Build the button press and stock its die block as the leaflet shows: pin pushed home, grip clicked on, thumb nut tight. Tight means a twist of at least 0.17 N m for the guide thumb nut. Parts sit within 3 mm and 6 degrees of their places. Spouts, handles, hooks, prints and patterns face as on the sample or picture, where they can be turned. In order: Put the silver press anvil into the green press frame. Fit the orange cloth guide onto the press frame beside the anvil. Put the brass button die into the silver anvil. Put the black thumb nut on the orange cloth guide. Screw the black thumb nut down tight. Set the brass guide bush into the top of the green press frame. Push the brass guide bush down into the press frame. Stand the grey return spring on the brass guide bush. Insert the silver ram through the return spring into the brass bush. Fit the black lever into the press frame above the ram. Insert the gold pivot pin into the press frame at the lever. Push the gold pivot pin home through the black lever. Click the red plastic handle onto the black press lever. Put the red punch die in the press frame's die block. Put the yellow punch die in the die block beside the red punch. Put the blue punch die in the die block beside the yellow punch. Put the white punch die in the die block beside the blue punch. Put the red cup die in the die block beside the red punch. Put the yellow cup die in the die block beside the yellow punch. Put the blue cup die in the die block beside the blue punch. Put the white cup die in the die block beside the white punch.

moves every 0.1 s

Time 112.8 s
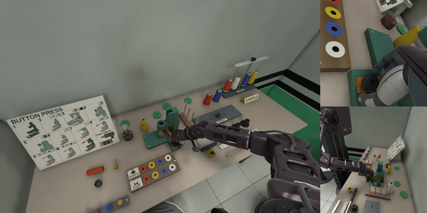C549 R523668326500600499402500522023t513515604i512564605m506537562r491534554l482533548e591593285

R498498500501458501500r500500501l501500501
R498499499500456501500
R498499500500455501500l500500501
R498499500500455501500l500500501
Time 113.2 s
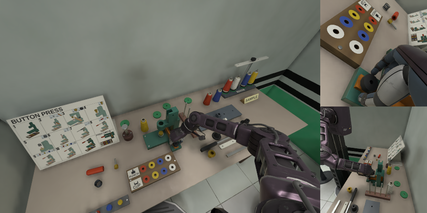C549 R523667326499600499407499463023t513515604i512564605m506537562r491534555l482533550e582595291

R499499499500466501500
R499499499500482500500
hold
hold
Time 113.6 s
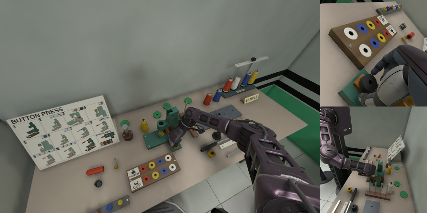C549 R523667326499600499419498442023t513515604i512564605m506537562r491534555l482533550e576595295

hold
Rt500501500i500499500
Rt500505500i500495500
hold
Rt500505500i500495500
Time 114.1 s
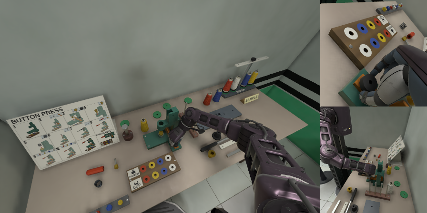C549 R523667326499600499419499442017t513519604i513560605m506537562r491534555l482533550e576595295

Rt500504500i500495500
Rt500504500i500495500
Rt500499500i500495500
Rt500501500i500499500
Rt502519494i503483494m500500499r500500499l500500499
Rt504535485i506469484m500500497r500500497l501500498
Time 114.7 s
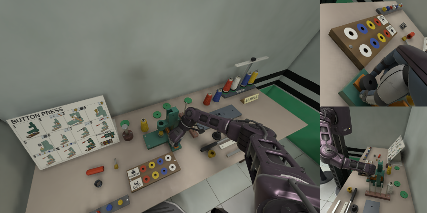C549 R523667326499600499418499442013t513521604i513555605m506537562r491534555l482533550e576595295

Rt506542477i508462476
R499499499500505500500m500500497l501500498
R499499498500512500500t506541477i508462476m500500497r500500498l501500498
R499499498500518500500r500500498
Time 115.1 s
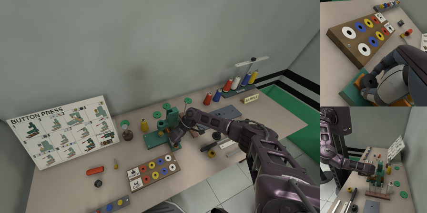C549 R523667326499600499414499448010t513523604i513555605m506537558r491534552l483533547e577595294

R499499498500519500500m500500497r500500498l500500498e515497491
R499499498500519500500
R498499498501520500500m500500498r500500498l500500498
R498499498501520500500m500500498r500501498
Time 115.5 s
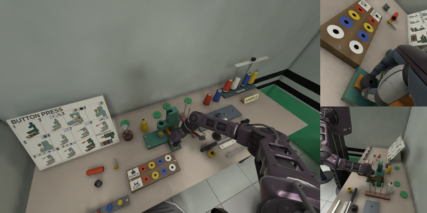C549 R523668326499600499404499473010t512523604i513554605m506537555r492534550l482533545e583595290

R498499498500520500500
R498499498500519500500
R498500498500519500500m500501499r500501498l500501499
R499500499500519500500
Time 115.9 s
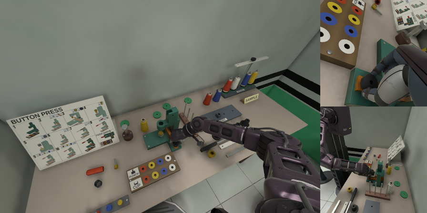C549 R523668326499600500400499500010t511523604i513554605m506537553r492535548l482533544e587594287

R499499499500520500500e509494495
R498499499501520500500
R498500499501519500500
R498500499500519500500
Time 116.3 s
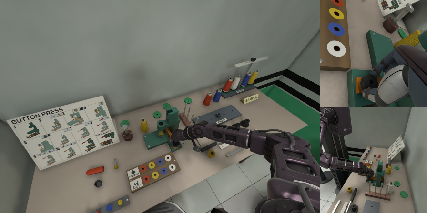C549 R523668326499600501404499527011t511523604i513555605m506538553r492536547l482534543e591592285

R498499499500520500500
R498499499500520500500
R498499499500519500500t510540477r500501500l500501499
R498500499500519500500
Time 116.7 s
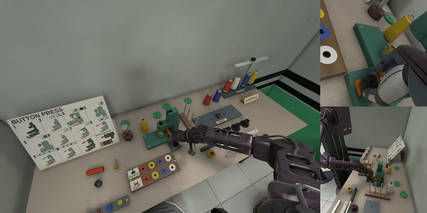C549 R523668326499600500414499552010t510523604i513555605m506538553r492536547l482534543e592595281

R498499499501520500500
R498499499501520500500
R498500499501520500500
R497499499500515500500
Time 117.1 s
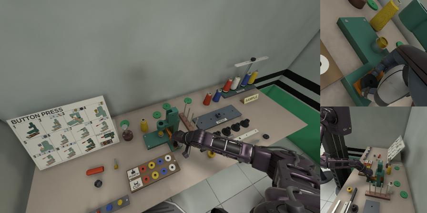C549 R523668326499600501432498573011t512523604i513555605m506538553r492536547l482535542e592601274

hold
hold
R499500499
hold
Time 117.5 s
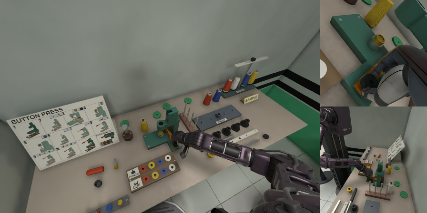C549 R523668326499600501437498577010t512524604i513555605m506538553r492536547l482535542e591603273

hold
hold
hold
R499500499
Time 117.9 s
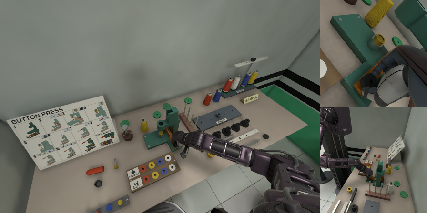C549 R523668326498600501437498577010t513524604i513555605m506538553r492536547l482535542e592603273

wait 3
Rt505528488i506472487
Rt501507498i501493498
Rt500499500i500502500
Rt500497500i500504500
Rt500492500i500506500m500500501r500500501l500500501
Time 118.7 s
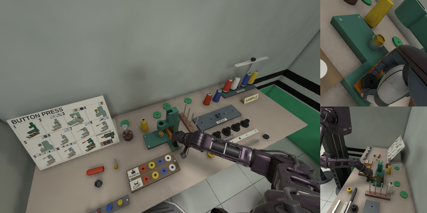C549 R523668326499600501436498577014t512522604i512558605m506538553r492536547l482535542e592603273

Rt500491500i500508500m500499504r500498503l500499503
Rt500494500i500505500m500500505r500497504l501498503
Ri500501500m500500505r500499504l500499503
R499499500500495500500t500501500m500500505r500500503
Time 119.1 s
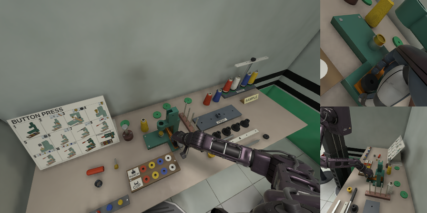C549 R523668326499600501436498577025t512514604i512565605m506537558r492534551l482533546e592603273

R498499499500479499500r500500503l500500501
R497500499500465499500m499499503l500500501
R499500500501460499500l500500501
R500499501501462500500r500500502l500500501
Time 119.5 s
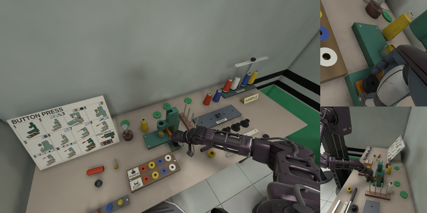C549 R522668325500600501412499547022t513515604i512563605m505536562r492534554l482533547e592594282

R501499501500461499500l501499503
R499499501500461499500
R498498499500458500500
R498498499500456501500
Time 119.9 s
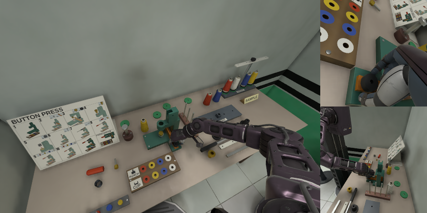C549 R523668326500600501400500494022t513515604i512563605m505536562r492534555l482532550e587591290

R498499499500455501500
R498500499501455500500
R499499500501466499500
R499499500500483499500
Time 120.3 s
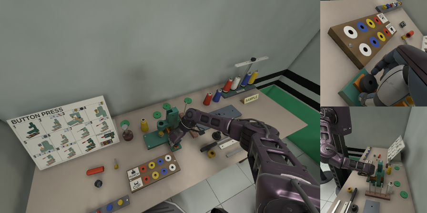C549 R523668326499600501420500440022t513515604i512563605m505536562r492534556l482532550e576594296

R500499499
hold
hold
Rt500504500i500496500
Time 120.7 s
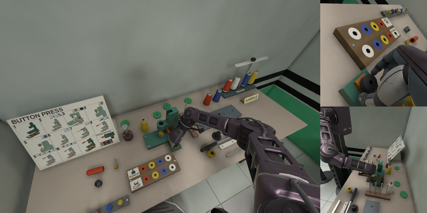C549 R523668326499600501422500437022t513515604i512563605m505536562r492534556l482532550e575594297

hold
Rt500504500i500496500
Rt500503500i500496500
Rt500503500i500496500
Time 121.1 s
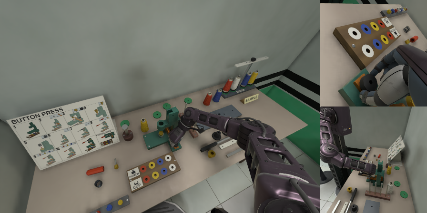C549 R523668326499600501422500437016t513519604i513560605m505536562r492534556l482532550e575594297

Rt500503500i500496500
Rt500503500i500496500
Rt500499500i500495500
Rt501509498i501491498
Rt502525491i504476490m500500498r500500498l500501498
Rt505539481i507464479m501500497l500500498
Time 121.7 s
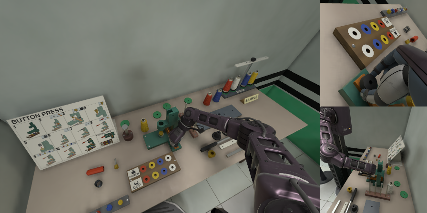C549 R523668326499600501422500437011t513522604i513554605m505536560r492534554l482533548e575594297

Rt506540478i508463476r500500497l501500498
R499499499500501500500t506541478i508462476m500500497l501500498
R499499499500508500500m500500497r500500498
R499499498501515500500r500500498l500500498
R499500498501519500500t506541477m500500497r500500498l500500498e515497492
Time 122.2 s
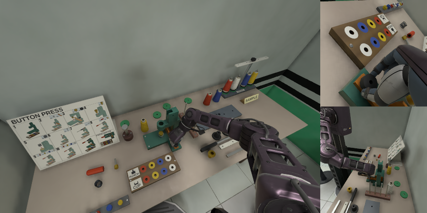C549 R523668326499600501416500445010t512523604i513554605m505536557r492534552l483533546e578594295

R499500498500519500500
R498499499500519500500m500500498r500500498l500500498
R498499499500520500500
R498499500500520500500t512541477m500501498r500500498l500501499
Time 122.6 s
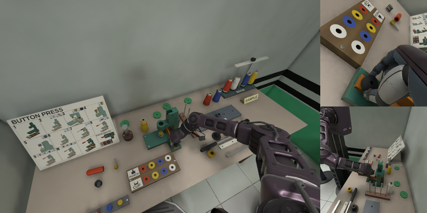C549 R523668326500600502405500470010t507523604i514554605m505536554r492534550l482533544e583593292

R498499500500519500500
R498500500500519500500
R499500500501519500500r499501499l500501499
R499500500501520500500e510494496
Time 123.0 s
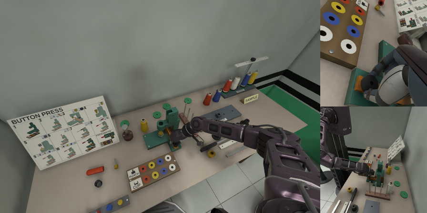C549 R522668326500600501400500496010t507523604i514554605m505537553r492534548l482534544e587592289

R499500500500519500500t514541476
R499499500500514500500
R499499500500509500500t515541476i507463477r500501499
R499500500500507500500
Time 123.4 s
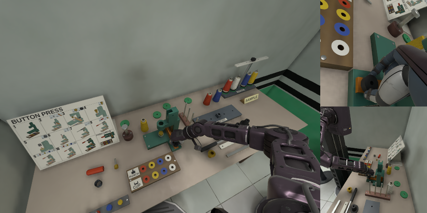C549 R522668326500600502401500516010t507523604i514554605m505537553r491535548l482535543e590590288

R499500500500507500500
R499500500500507500500
R499500500500507500500
R499500499500507500500t516541475r500501500
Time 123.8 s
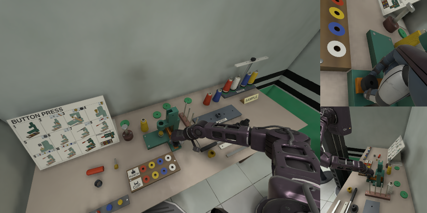C549 R522668326500600501403500525010t508523604i514554605m505537553r491535547l482535543e590590288

R499500499501507500500
R499500500500507500500
R498499499500507499500
R497499498500506499500t510540476
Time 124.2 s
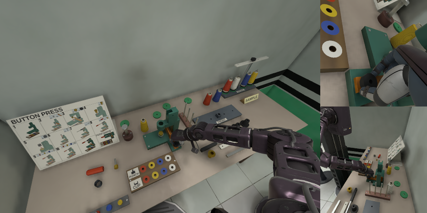C549 R523668326501600502406500535010t516524604i513555605m505537553r492536547l482535543e591590286

R497500497500507500500
R497500497500512500500
R497499497500516500500
R497499497500514500500
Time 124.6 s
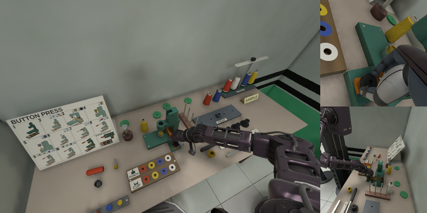C549 R523668326501600502412500548010t516524604i513555605m505537553r492536547l482535543e592593283

R497499498500510501500
R497499498500507500500
R497499498500507500500
R497500498500507500500t507540477i509462477
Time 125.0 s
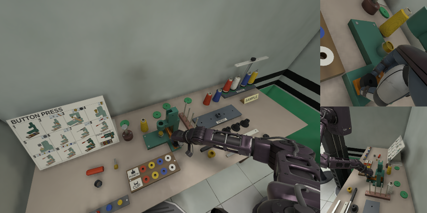C549 R523668326501600502419500558010t515524604i513555605m505537553r492536547l482535543e592595280

R497499498500507500500
R497499498500507500500
R497500499500507500500
R497499499500507500500
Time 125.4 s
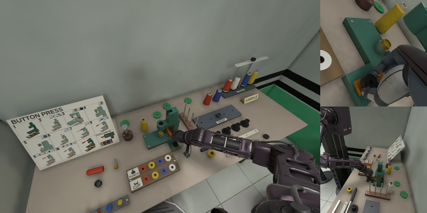C549 R523668326501600501424500565010t512524604i513555605m505537553r492536547l482535543e592598278

R497499499500507500500
R497500499500507500500
R498499499500506500500
R498499499500504500500
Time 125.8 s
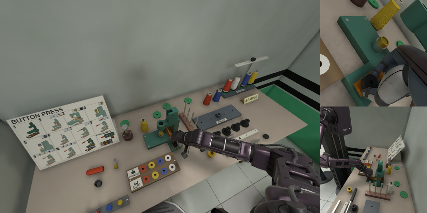C549 R523668326501600501430500572010t511524604i513555605m505537553r492536547l482535543e592600277

hold
hold
R498499500500503500500
R498499500500505500500e499501499
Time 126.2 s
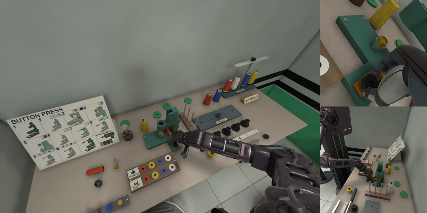C549 R523668326501600501432500573010t511524604i513555605m505537553r492536547l482535543e592600276

R498499500500505500500e499501499
Re500501499
Rt513540476
hold
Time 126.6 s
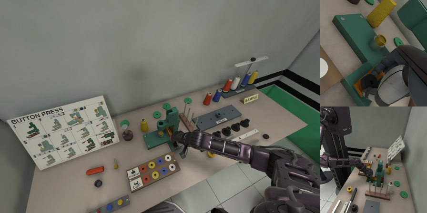C549 R523668326501600501435500576010t510524604i513555605m505537553r492536547l482535543e592601276

hold
Rt507523492i503478492
Rt499500500i500499500
Rt499498500i500502500
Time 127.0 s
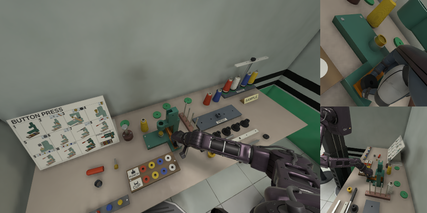C549 R522668326501600501435500576012t510522604i512555605m505537553r492536547l482535543e592601276

Rt500497499i500504500
Rt502492499i500509500m500500502r500500501l500500501
Rt503492500i500509500m500500505r500500503l500499504
Rt503495501i500504500m500499507r500499504
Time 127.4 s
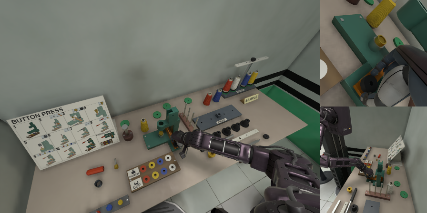C549 R522668326501600501435500576023t511515603i512563605m505537555r492536548l482534544e592601276

Rt501499501m500499506r500498506l500499502
R499501499500490499500m500500505l501498503
R499501498500473499500t500502500
R499500499499462499500r500500502
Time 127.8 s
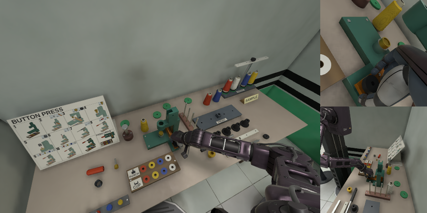C548 R522668326502600501424501565024t512514604i512564605m505537562r492534554l482532548e592598279

R500499501499461500500l500500501
R500499501500463500500r500500501
R500499501500463499500
R499499500499462499500l500501501
